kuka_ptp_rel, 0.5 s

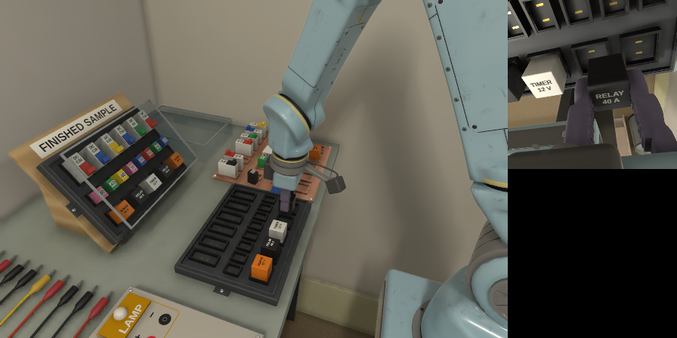R joints 18 24 -6 134 0 26 -38, 389 -142 922, 0 0 -100, 2 -100 0, 26. Torso joints 533. Base. Camera 265 350 1351, 30 -77 -57, -93 -37 1

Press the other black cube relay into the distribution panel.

PTP_REL {A1 -1.01, A2 0.86, A3 0.34, A4 0.94, A5 0.95, A6 -2.11, A7 1.45}
GRIP(16.8)
